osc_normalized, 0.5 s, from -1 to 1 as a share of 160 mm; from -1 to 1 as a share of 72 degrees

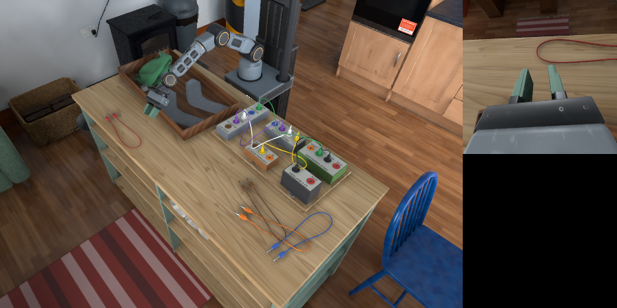R 782 31 125, 79 13 -60, 17 -98 1, 30. Base. Camera 1317 1169 1171, -46 -48 -74, -73 68 1

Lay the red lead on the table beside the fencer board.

[0.412, 0.078, -0.342, 0.011, -0.055, -0.031, 0.36, 0.000, 0.000, 0.000]
